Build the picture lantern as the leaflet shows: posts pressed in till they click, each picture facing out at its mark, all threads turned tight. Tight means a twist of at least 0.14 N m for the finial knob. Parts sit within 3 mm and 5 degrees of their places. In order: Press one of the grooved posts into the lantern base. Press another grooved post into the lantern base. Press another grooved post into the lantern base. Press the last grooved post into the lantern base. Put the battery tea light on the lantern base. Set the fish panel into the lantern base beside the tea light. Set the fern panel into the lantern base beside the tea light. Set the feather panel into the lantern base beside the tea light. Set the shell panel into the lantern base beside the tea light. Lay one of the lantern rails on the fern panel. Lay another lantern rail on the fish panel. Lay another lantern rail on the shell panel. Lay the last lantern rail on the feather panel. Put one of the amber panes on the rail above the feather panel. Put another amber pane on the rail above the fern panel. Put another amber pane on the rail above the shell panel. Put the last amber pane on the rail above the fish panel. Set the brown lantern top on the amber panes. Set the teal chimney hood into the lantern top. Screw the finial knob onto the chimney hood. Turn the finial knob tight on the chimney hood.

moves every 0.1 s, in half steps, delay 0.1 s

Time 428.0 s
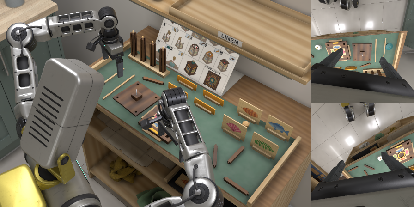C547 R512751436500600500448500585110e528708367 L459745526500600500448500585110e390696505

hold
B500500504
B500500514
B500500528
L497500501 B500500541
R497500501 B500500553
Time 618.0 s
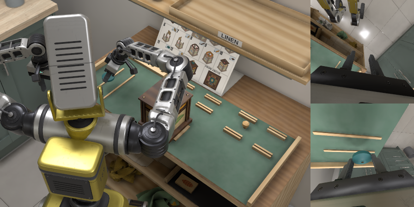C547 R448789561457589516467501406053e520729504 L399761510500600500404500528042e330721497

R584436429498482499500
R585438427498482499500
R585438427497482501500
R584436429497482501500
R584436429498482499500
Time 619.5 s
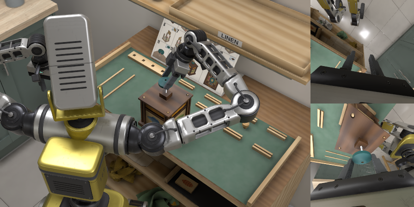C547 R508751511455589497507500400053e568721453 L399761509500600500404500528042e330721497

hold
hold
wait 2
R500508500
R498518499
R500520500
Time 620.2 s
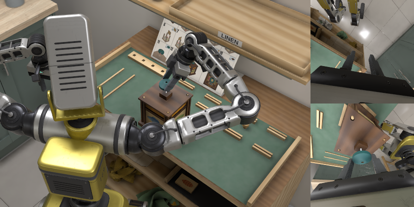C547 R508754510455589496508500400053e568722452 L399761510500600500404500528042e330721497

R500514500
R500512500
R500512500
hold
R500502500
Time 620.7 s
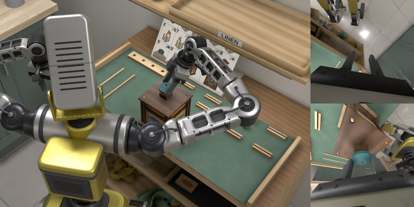C547 R508757510455589496508500400053e569724451 L399761510500600500404500528042e330721497

hold
hold
R500510500
R500520500
R500522500
R500520500
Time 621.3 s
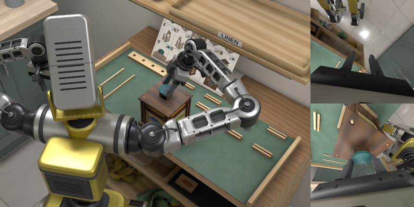C547 R508760510455589496508500400053e569725451 L399761510500600500404500528042e330721497

hold
hold
R500502500
hold
R500502500500500500518
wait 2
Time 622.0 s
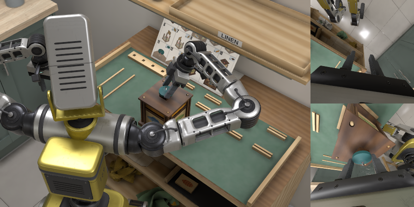C547 R508762510455589496508500400067e569725451 L399761509500600500404500528042e330721497

hold
R502496501
R510478501
R521460501500498500473
R528458499501494498500
R533468494501486496500
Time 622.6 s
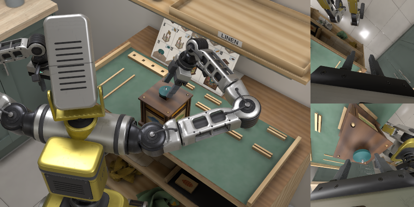C547 R511758510455589496508500400064e569725451 L399761510500600500404500528042e330721497

R549486487501464492500
R566504478502442488500
R581522470505422485500e501502498
R592534465508410484500e504506489
R594542464511404485500e507512479
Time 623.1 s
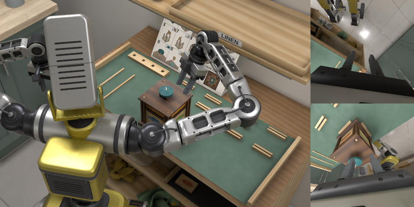C547 R526756506467593482548500412044e569724451 L399761510500600500404500528042e330721497

R591550467513402485500
R585556478514404488500
R581560491515404492500
R580566501516402497500
R582568506515400501500
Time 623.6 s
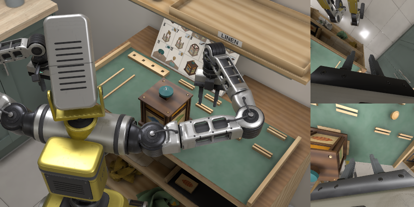C547 R550770499498598479598498482044e571730443 L399761510500600500404500528042e330721497

R583564510514400502500
R584560515513400506500
R585558517510400508500
R585554517510402509500
R575548514507412511500
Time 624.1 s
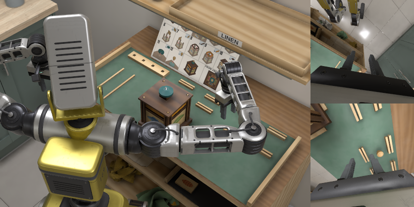C547 R573787502507600494573499568044e572735433 L399761509500600500404500528042e330721497

R563540512503426509500
R547530511502444507500
R531520508501464504500
R513510504501482503500
hold
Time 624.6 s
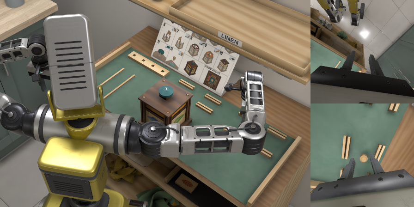C547 R588797505500600500521500598044e572737435 L399761510500600500404500528042e330721497

hold
hold
hold
R509504499
R516512497
R511526497
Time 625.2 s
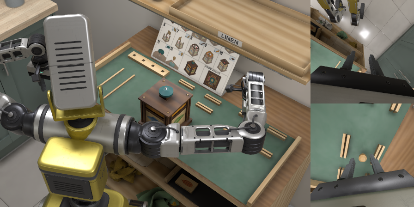C547 R589797505500600500519500598044e572737435 L399761510500600500404500528042e330721497

R504534499e501498504
R500534500
R500528500500500500492
R500516500
R500506500500500500464
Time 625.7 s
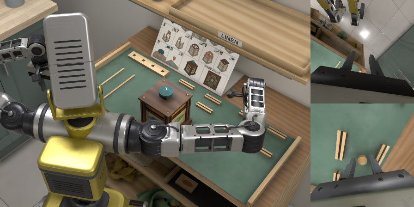C547 R591805505500600500519500598036e572737436 L399761509500600500404500528042e330720497

hold
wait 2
R500498500
R498482499500498500500
R490464499500492500500
R466450499500474500500
